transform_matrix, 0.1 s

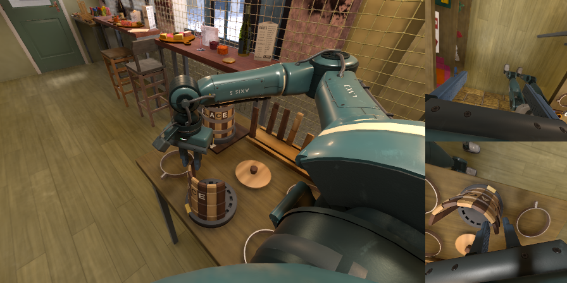R 390 -257 1031, 0 0 -100, 90 44 0, 26. L 372 412 1297, 0 0 -100, 0 -100 0, 110. Base. Head -43 41. Camera 91 -57 1422, 55 -51 -66, -68 -73 0
right matrix: -0.440 0.898 -0.002 0.390 0.898 0.440 0.003 -0.257 0.003 0.000 -1.000 1.031; gripper: 0.026
left matrix: 1.000 0.000 0.000 0.372 0.000 -1.000 0.000 0.412 0.000 0.000 -1.000 1.297; gripper: 0.110
base: 0.000 0.000 0.000
head: -0.750 0.719

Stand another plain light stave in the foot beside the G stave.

right matrix: -0.436 0.900 -0.002 0.389 0.900 0.436 0.003 -0.259 0.003 0.000 -1.000 1.049
head: -0.748 0.720
